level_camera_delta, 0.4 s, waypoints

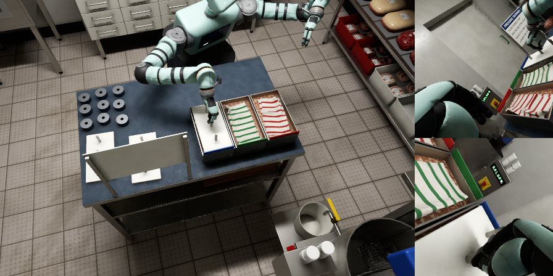R 16 1100 731, -16 98 -10, 41 -3 -91, 0, tips 10 44 101, 17 39 102, 1 46 105. L 438 959 1050, -13 90 -41, 29 44 85, 24, tips 12 -21 105, 18 -57 105, 4 -57 105. Base. Camera 2075, 0 87 50, 100 0 0

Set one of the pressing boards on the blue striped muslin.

R500524500500500500500t507518489i500489493m502490495 L500500500500500500499t500499500i500500500m500500500 B500500500
